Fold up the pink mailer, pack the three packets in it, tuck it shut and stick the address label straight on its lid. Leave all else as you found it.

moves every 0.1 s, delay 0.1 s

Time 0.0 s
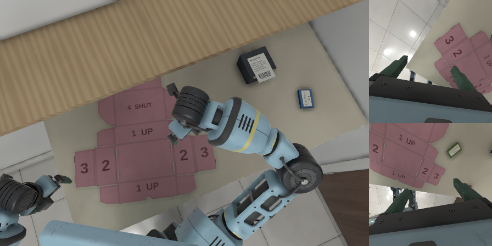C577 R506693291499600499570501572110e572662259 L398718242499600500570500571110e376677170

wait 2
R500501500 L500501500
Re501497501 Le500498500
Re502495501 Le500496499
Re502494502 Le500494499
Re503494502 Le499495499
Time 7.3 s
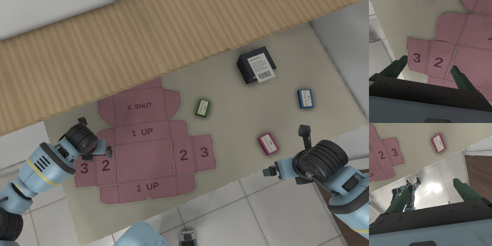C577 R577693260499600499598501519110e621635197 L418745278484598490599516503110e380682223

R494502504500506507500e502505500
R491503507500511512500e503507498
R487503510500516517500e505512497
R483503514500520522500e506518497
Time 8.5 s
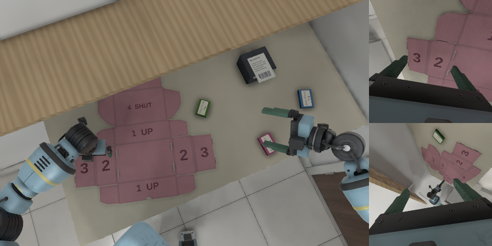C577 R563686294420546539506571430110e625660198 L418745277484598490599516503110e380682223

R522495570476539551500e491534518
R528508570473538552500e487535522
R532518567471536552500e484532524
R531530563470534551500e481529526
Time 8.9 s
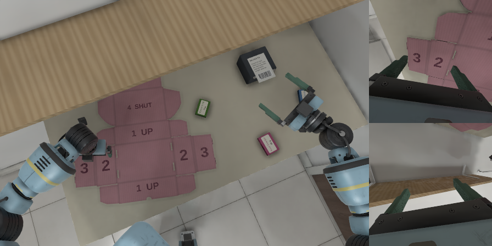C577 R576687327437505578422503437110e619680208 L418745278484598491599516503110e380681223

R528543558469532550500e478526529
R522550551470530547500e475521530
R514555542471529543500
R507557533472528540500
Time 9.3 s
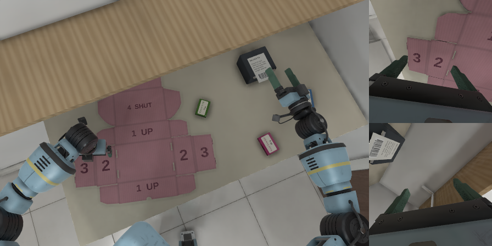C577 R586706347469509595427434482110e612687218 L418745278484598490599516503110e380682223

R500556525473526536500
R495552519475524533500
R491545513478523528500
R489539507480521523500e475501522
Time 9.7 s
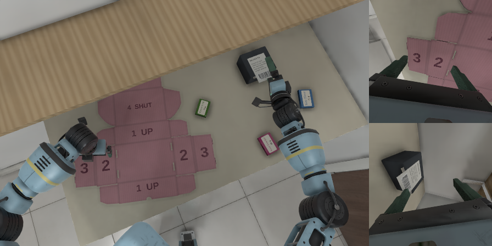C577 R586729357493535593475409532110e600691231 L418745278484598490599516503110e380682223

R488532503482519520500e478496520
R479535500484516518500e477499518
R471539498486512515500e477504515
R499502503500499499500e501500499 L499502503 B500500500
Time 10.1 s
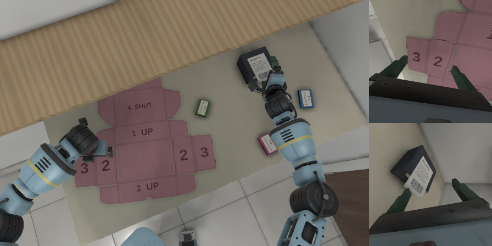C577 R588734359509553584510415552104e592689239 L419745277484598491599516502110e380682223

R499502504502496498500e503502497
R502505503500500502495
hold
hold
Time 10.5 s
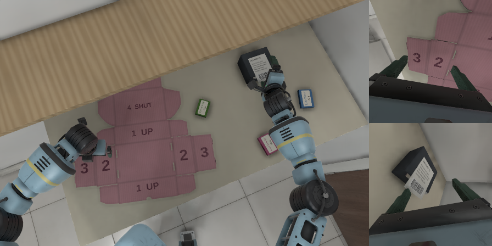C577 R588734359509555583509416554104e592688239 L418745277484598490599516503110e380682223

R480507491496509506491 L496501506501499499484
R462510477490519511475 L493502511501499498469
R447508468488522514500 L491501512502498497500
R453504466487523513484 L490501511502498497475
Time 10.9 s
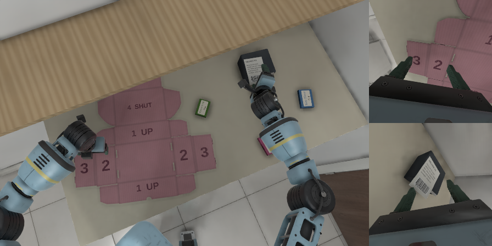C577 R577738353517564575528424559079e591690239 L417745281486599491599514504080e380682223

R454507466486523514500e482503510 L491502511502498497500
R454508467485523514483 L493502512502499497482
R452508466485522514500 L492501512502499497500
R451508465486522514482 L491501512502498497483
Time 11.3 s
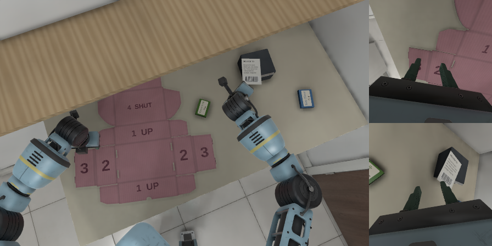C577 R554741336523584548566450556048e581692244 L412746286492599494599509507047e380682223

R451508465485523513500 L491502511502498497500
R451508466485523514482 L492502511502498497483
R451507467485522514500e471506507 L492502512502498497500
R450508466485522514483e472507505 L492501512502499497483
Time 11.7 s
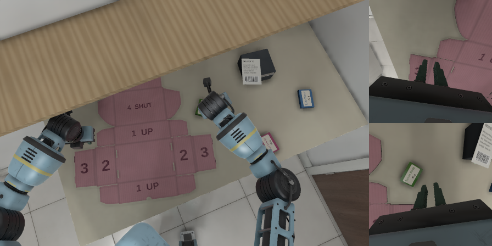C577 R532745321516596522590477537016e568696248 L409746292497600497599504510016e381682223

R449507466485523514500e471509503 L492501511502499497500
R452507468486521513500e474511500 L492501511502498498500
R470503480491513508500e484507500 L495501507502499499500
hold
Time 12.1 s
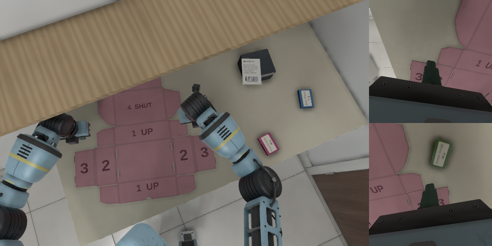C577 R513747310502600502599497514000e559699248 L406746296500600499599500512000e382682224

L500500500
R501500501
hold
hold
R499525498500500501500 L507525499
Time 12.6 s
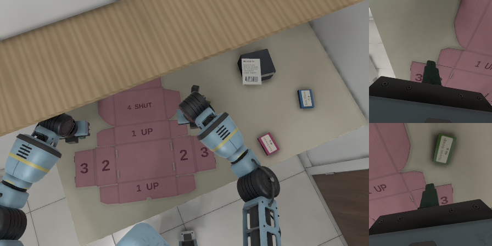C577 R513747309502600500599498512000e558700248 L406746296500600500599500512000e382682223

R498548497 L512548498
R498550497500500501500 L511550497
R497533499 L506533500
R499517499 L503517500
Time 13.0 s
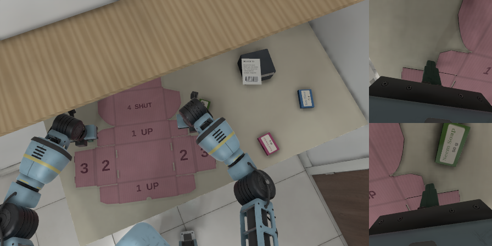C577 R512762308500600500599500512000e556706246 L409761295500600500599500512000e387690224

R500506499 L501506499
R500506499499500500500
hold
hold
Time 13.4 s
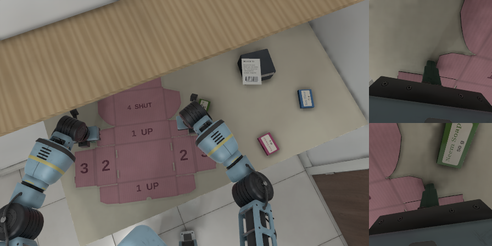C577 R512765308500600501599500512000e555706245 L410764296500600501599500512000e389691224

R493504498 L508504500
R487503497 L513503501e507498504
R485502497 L516502501
R490501498 L512501501
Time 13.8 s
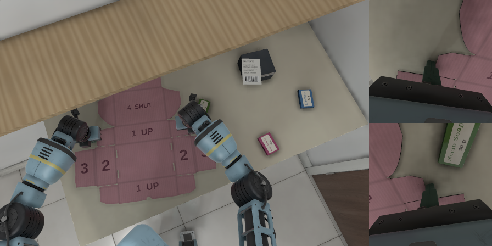C577 R510765308501600500599499512000e554706245 L411764296499600500599501512000e390691224

R490501498
hold
hold
R492501492500498503500 L514501490500499497500
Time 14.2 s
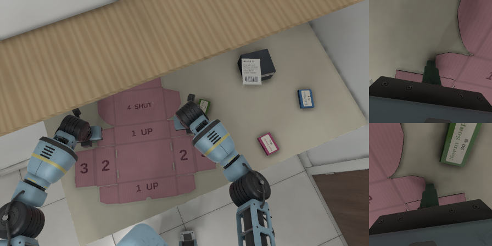C577 R510765308503600500599497511000e553706245 L411764296497600500599503513000e390690225

R494501485500496503500 L517501478500498497500
R495501480499496503500 L518500471500498497500
R495501479499496503500 L518500472499498496500
R493501485 L516500482499499496500
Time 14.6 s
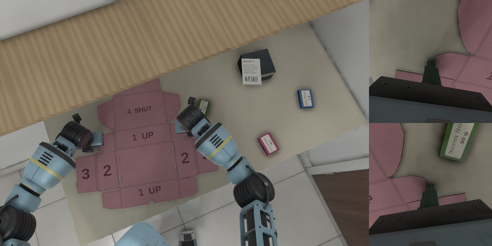C577 R512765303502600501599498515000e559709243 L413764287497600500599503517000e381692219

R492500492
R492499496 L511499499
R492497497 L510497500
R491494497 L509494500
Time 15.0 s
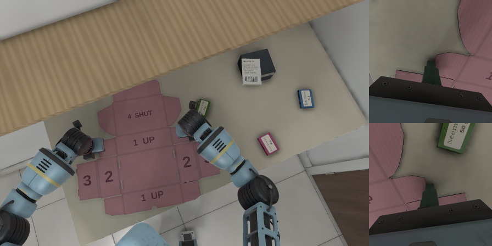C577 R512765301502600501599498516000e560710242 L414764284497600500598503518000e379692218

R491491497 L509490501
R490489497 L510488501
R490487497 L511487501
R489486498 L512486501
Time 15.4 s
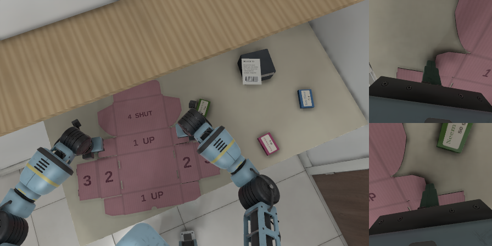C577 R512762301502600501599498516000e561709242 L415761284498600499598502518000e379691219

R488486498 L513486501
R486486497499499502500e496494505 L514487502e502492504
R487490497 L513491502
R496501499 L504501500
